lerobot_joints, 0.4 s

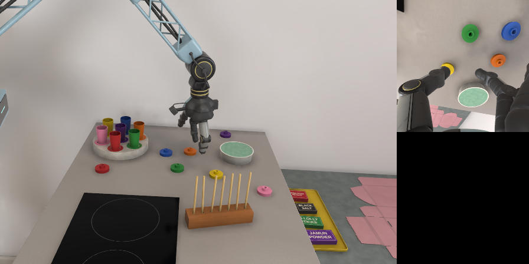R joints -4 43 0 95 5 38 -93, 792 60 117, 7 5 -100, -6 100 5, 52, tips 0 -39 176, 30 124 157, 0 37 178, -30 125 157. Torso joints 662. Camera 452 -1009 687, 27 86 -43, 96 -27 7
{"j1.pos": -3.8, "j2.pos": 43.1, "j3.pos": -0.2, "j4.pos": 95.0, "j5.pos": 4.6, "j6.pos": 37.6, "j7.pos": -93.1, "grip.pos": 34, "thumb_x.pos": 0.0, "thumb_y.pos": -38.9, "thumb_z.pos": 176.0, "index_x.pos": 30.3, "index_y.pos": 124.3, "index_z.pos": 157.2, "middle_x.pos": 0.0, "middle_y.pos": 36.7, "middle_z.pos": 178.3, "ring_x.pos": -30.3, "ring_y.pos": 124.9, "ring_z.pos": 156.7, "t1.pos": 662.1}

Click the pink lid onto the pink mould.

{"j1.pos": 1.7, "j2.pos": 49.5, "j3.pos": -0.2, "j4.pos": 83.2, "j5.pos": 5.8, "j6.pos": 41.5, "j7.pos": -97.9, "grip.pos": 35, "thumb_x.pos": 0.0, "thumb_y.pos": -39.4, "thumb_z.pos": 176.0, "index_x.pos": 30.3, "index_y.pos": 124.6, "index_z.pos": 156.9, "middle_x.pos": 0.0, "middle_y.pos": 36.3, "middle_z.pos": 178.2, "ring_x.pos": -30.3, "ring_y.pos": 124.8, "ring_z.pos": 156.8, "t1.pos": 660.9}
